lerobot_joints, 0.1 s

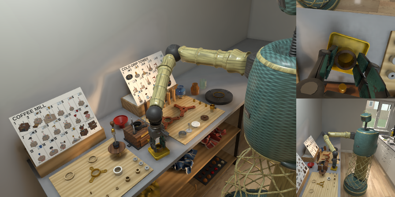R joints 91 44 68 117 -100 -71 -46, 626 -133 57, 0 -1 -100, 86 50 0, 48. Torso joints 713. Base. Camera 585 813 968, 6 -85 -52, -99 0 -11
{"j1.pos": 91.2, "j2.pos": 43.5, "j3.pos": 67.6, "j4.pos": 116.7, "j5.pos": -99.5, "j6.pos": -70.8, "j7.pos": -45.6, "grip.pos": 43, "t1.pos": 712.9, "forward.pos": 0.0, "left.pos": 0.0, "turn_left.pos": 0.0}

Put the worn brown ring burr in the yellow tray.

{"j1.pos": 90.5, "j2.pos": 43.2, "j3.pos": 66.7, "j4.pos": 116.4, "j5.pos": -101.1, "j6.pos": -69.6, "j7.pos": -45.0, "grip.pos": 38, "t1.pos": 713.0, "forward.pos": 0.1, "left.pos": 0.0, "turn_left.pos": 0.0}
